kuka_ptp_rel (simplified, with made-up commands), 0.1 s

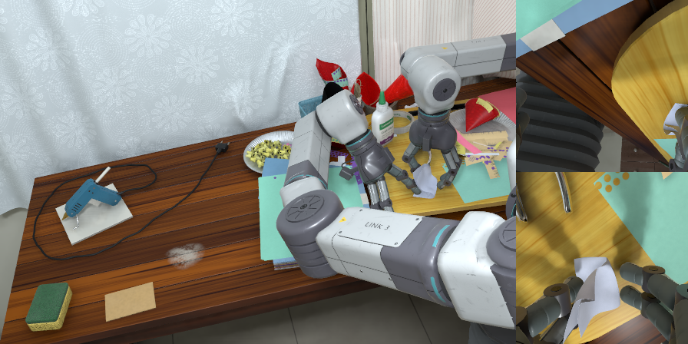R joints 43 59 -44 125 -116 98 46, 401 -226 62, 0 0 -100, -99 -11 0, 31, tips 0 -25 146, 12 24 147, -12 24 147. L joints 79 -3 -88 57 -81 100 -21, 414 -121 53, -58 4 -81, 10 -99 -12, 126, tips 0 75 146, 12 -74 147, -12 -74 147. Torso joints 179. Camera 24 723 917, 53 -58 -62, -80 -58 -14

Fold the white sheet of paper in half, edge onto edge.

R: PTP_REL {A1 -0.07, A2 0.08, A3 -0.02, A4 0.07, A5 -0.02, A6 -0.08, A7 0.03}
R: GRIP(31.4)
